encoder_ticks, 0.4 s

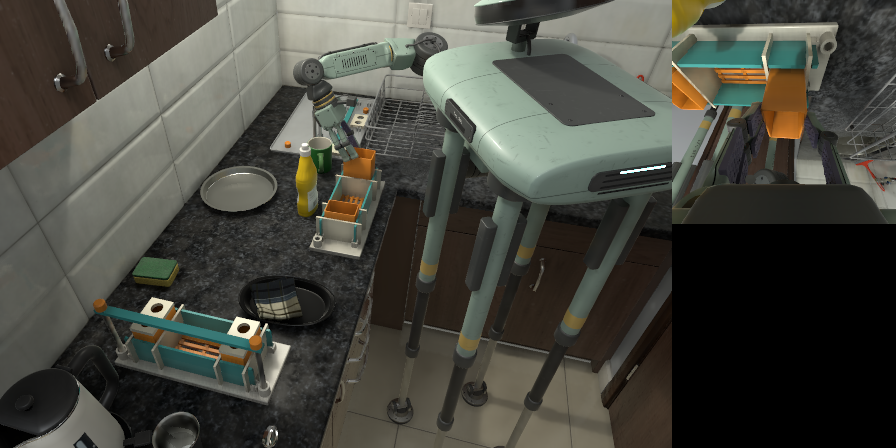R joints 3 112 -86 105 138 -109 46, 434 272 161, -32 -43 -84, 86 -51 -7, 52. Torso joints 613. Base. Camera -719 579 907, 74 -17 -65, -22 -98 0
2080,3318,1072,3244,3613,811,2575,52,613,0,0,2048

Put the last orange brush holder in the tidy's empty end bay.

2079,3307,1064,3252,3601,820,2576,48,613,0,0,2048
